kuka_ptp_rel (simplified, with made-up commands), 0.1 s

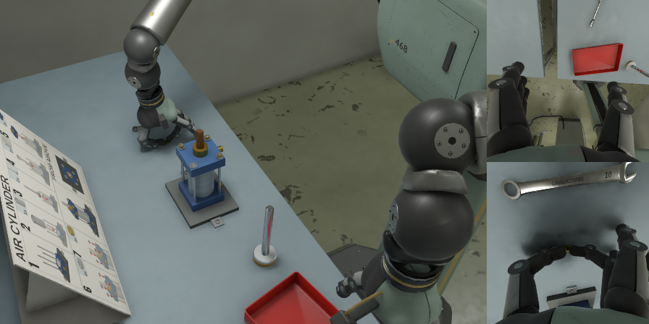R joints 96 44 -127 81 -65 15 -53, 521 -364 4, -17 0 -99, -99 -2 17, 4, tips 0 -12 129, 23 79 145, 0 10 131, -23 79 145. L joints -33 139 32 90 -78 39 -148, 536 401 341, 0 0 -100, 0 -100 0, 126, tips 0 76 145, 23 -74 147, 0 -74 147, -23 -74 147. Torso joints 812. Base. Camera 866 606 996, -35 -60 -72, -88 47 4

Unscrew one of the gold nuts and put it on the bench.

R: PTP_REL {A1 0.02, A2 0.04, A3 0.01, A4 0.07, A5 0.00, A6 -0.04, A7 0.03}
R: GRIP(0.0)
L: PTP_REL {A1 0.05, A2 -0.05, A3 0.00, A4 0.06, A5 -0.01, A6 -0.02, A7 0.01}
